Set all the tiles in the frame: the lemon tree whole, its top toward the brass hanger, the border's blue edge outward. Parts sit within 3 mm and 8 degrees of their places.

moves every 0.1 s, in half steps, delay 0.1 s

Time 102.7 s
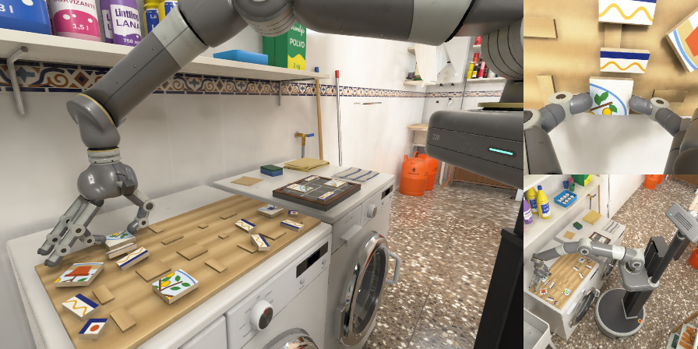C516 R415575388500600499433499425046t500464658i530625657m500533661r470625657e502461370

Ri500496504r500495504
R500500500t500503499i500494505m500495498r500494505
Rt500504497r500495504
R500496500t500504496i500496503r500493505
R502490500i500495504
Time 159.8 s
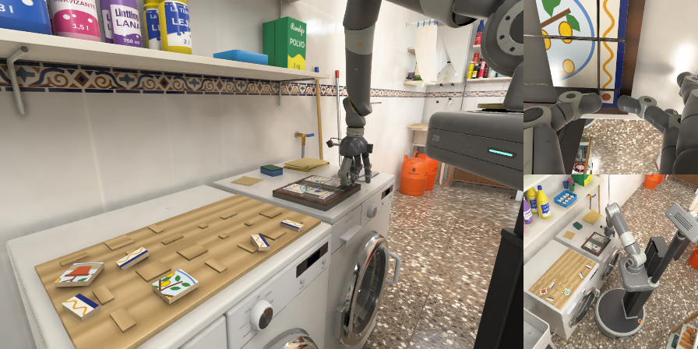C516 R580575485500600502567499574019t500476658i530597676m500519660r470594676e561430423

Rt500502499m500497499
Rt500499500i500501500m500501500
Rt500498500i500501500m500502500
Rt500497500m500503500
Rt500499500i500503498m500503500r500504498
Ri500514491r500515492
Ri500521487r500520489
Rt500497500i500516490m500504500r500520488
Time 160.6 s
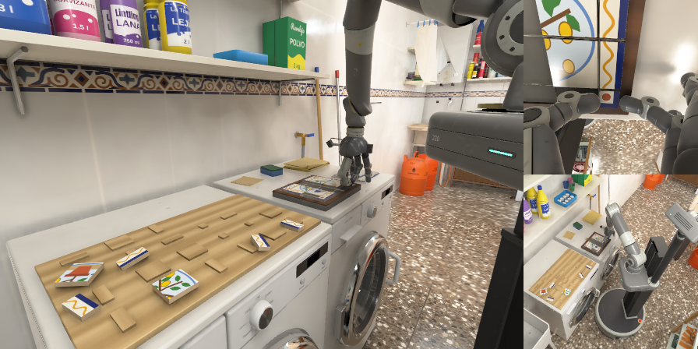C516 R580575485500600502567499574024t500474658i530605671m500522660r470603672e561430423

R500492500t500489500i500514490m500512500r500515489
R500482500t500487503i500508493m500515504r500510492
R494472492500496500500i500507494r500506494
R484468480500492500500t500494503r500504496
R467468459500488502500
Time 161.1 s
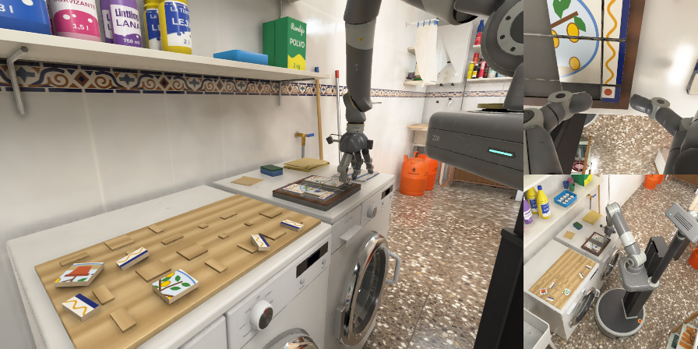C516 R579570483499600502565499576051t500462660i530624658m500537664r470623658e560426419

R449472438501482502500
R433480420503476505500
R422486405503472505500
R419490400501470504500
R418492399501468504500
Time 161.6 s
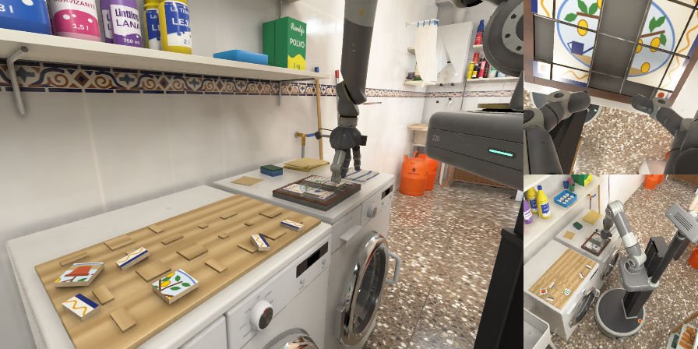C516 R563565463495600505548498588053t500461661i530625657m500537664r470624657e559414408

R418494399501468506500
R418496399501470506500
R418498399499470506500
R418498399499468506500
R418500399501470506500
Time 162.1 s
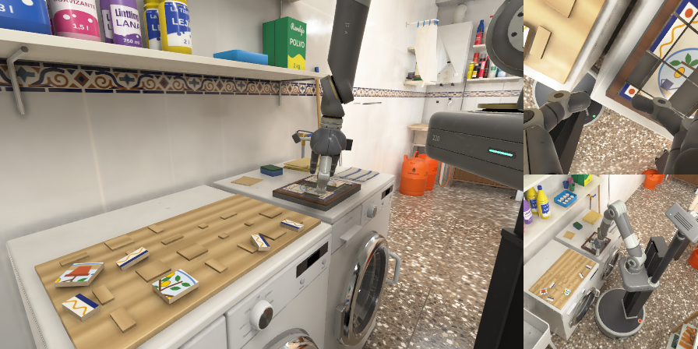C516 R537563433489599503517499599053t500461661i530625657m500537664r470624657e557404393

R419502400501470506500
R418506399498468508500
R417508401498468508500
R419508402499470506500
R419508402497470505500
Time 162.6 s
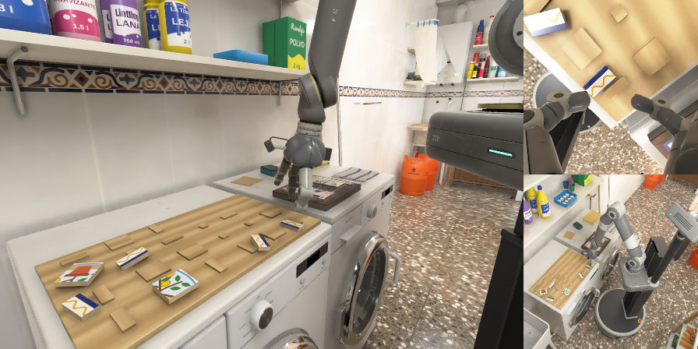C516 R517565408483599500490498599053t500461661i530625657m500537664r470624657e553403388

R425512410497474505500
R438514427499478506500
R454518445499482506500
R467524459497486503500
R477524476497492503500
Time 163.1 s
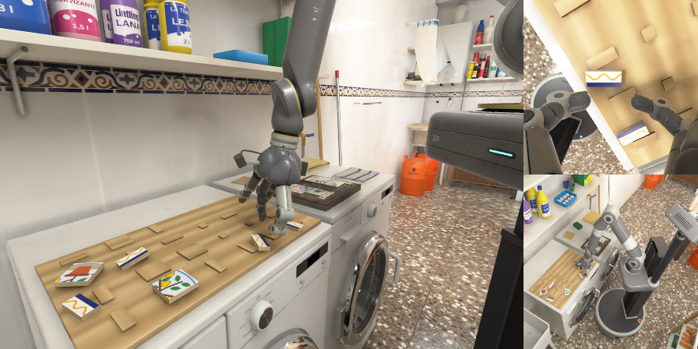C516 R500570386480598494468499595053t500461661i530625657m500537664r470624657e542408385

R486522488
R497512495
hold
hold
R500500500500498500500
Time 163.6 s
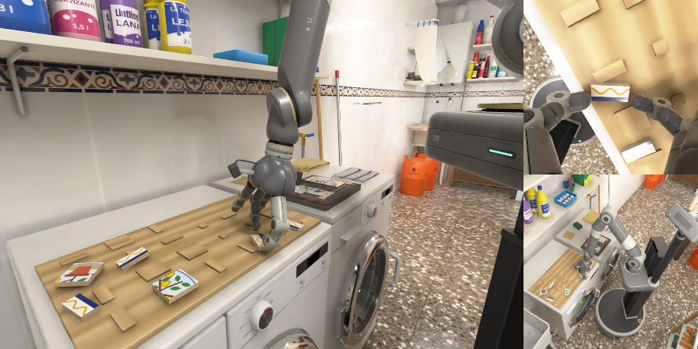C516 R498573384479598493466499594053t500461661i530625657m500537664r470624657e541411389

hold
R500500500500500500500
R500502500
R500506500
R498510500502500500500
R496512499
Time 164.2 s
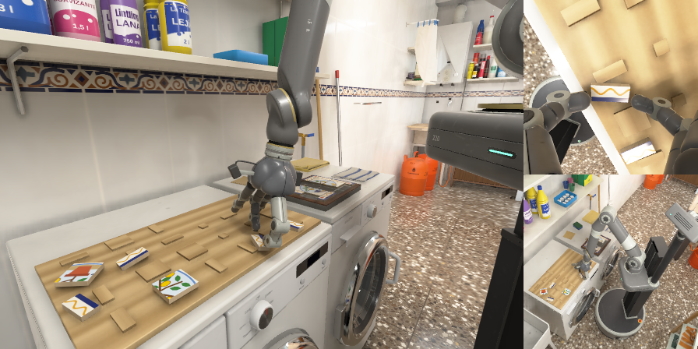C516 R498573384479598493466499594053t500461661i530625657m500537664r470624657e541411390

R497510497502500500500t500503498m500496496
R498508500t500506497m500495496
R500506500m500495497
Rt500503498m500496499
Rt500498501m500498499r500500501
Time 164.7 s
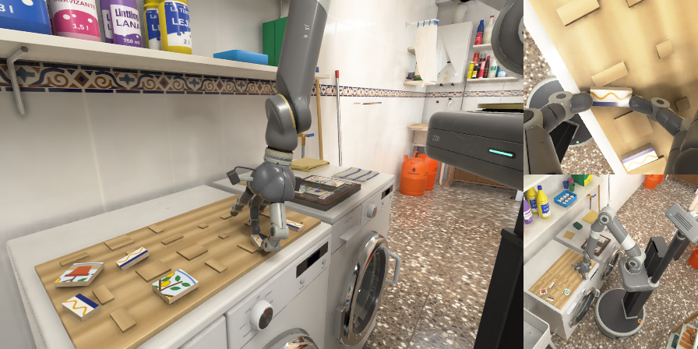C516 R497576384479598494466498594046t500465659i530625657m500534661r470624657e540414392

R500502500t500500501i500497503m500495498r500497503
Ri500494505m500494498r500494505
R500500500t500503498i500493506m500493497r500493506
Rt500504498i500493506r500492506
R500496500t500505497i500492506m500492497r500492506
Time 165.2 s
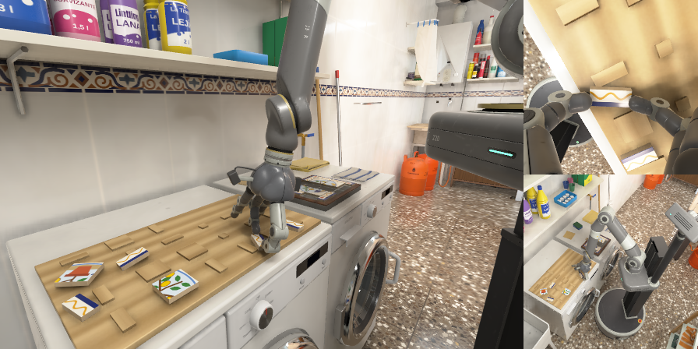C516 R497576384479598494466498594047t500464659i530620661m500533660r470620661e540414392

R500490500m500491497r500492506
R500484500i500495503r500492505
R500482498t500506497i500494504m500490496r500492505
R500478498i500492505r500492505
R500478500i500492505r500492505
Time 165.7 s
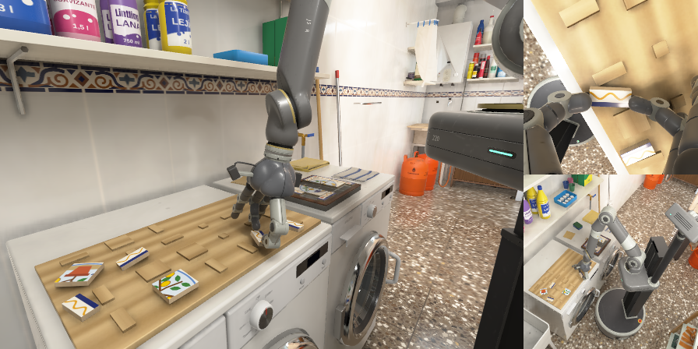C516 R497573384479598495466498594047t500463659i530610668m500533660r470608669e541411389

R500488500t500506498i500494504r500492505
R500496500i500495502r500494503
R500500500
hold
R502498500i500496502r500498501
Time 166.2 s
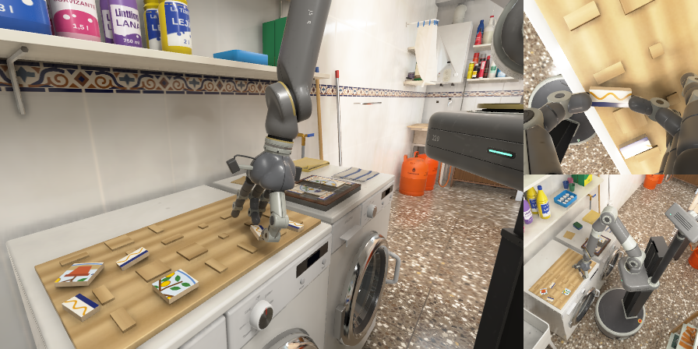C516 R497570384479598494466498594047t500463659i530600674m500533660r470597675e542408385

R510490511500502500500i500495502r500497501
R519482523500508498500
R533478541501514496500
R548482557501520496500
R562486575501526496500
